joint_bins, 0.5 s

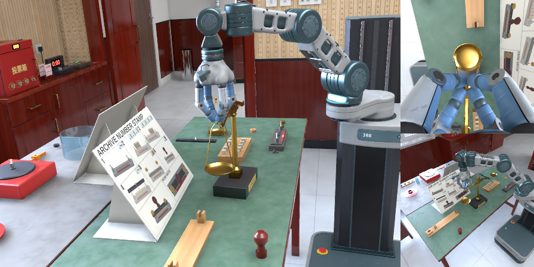R joints 35 6 39 50 36 91 59, 523 -427 1060, 0 1 -100, -71 -70 -1, 7, tips 0 -13 156, 13 0 157, 0 13 157, -13 0 156. Torso joints 590. Base. Camera 1637 -58 1413, -88 -34 -33, -33 94 -7

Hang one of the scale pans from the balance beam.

120 137 129 126 146 129 108 0 128 128 128 128 128 128 128 128 128 129 128 127 128 128 128 128
